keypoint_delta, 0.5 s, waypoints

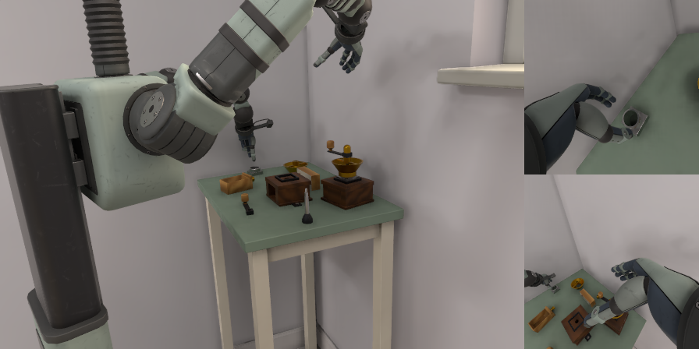R 169 39 1068, -52 66 54, 76 7 65, 81, tips 13 -10 103, 18 89 104, 3 90 105, -11 90 102. L -59 360 1475, 10 99 2, 13 0 -99, 53, tips 13 -6 105, 20 -72 105, 5 -72 105, -8 -34 56. Base. Camera 429, -2 28 96, 100 7 0

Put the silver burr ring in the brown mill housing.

R500500500499500500499500500 L500514500501499506502499497t500496500i500501500m500502500r500500499 B500500500
